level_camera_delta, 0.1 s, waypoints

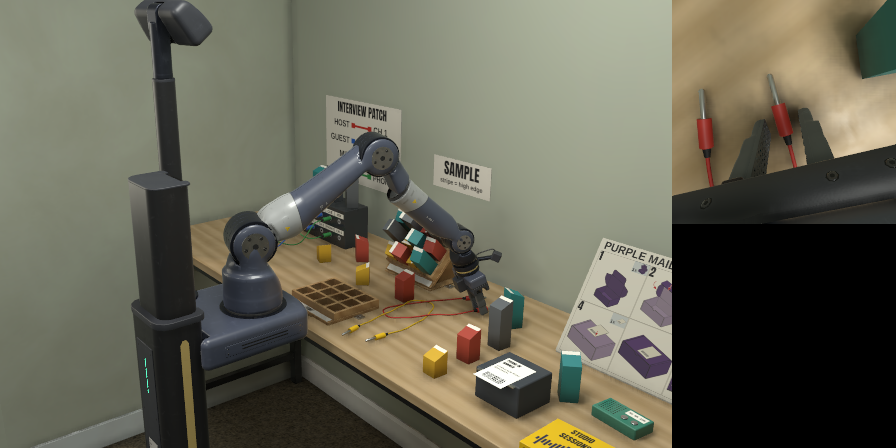R 387 868 1886, 33 94 11, 30 0 -95, 31. Base. Camera 884, 0 31 95, 100 1 0

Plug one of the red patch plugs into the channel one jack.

R501499500500500500469 B500500500
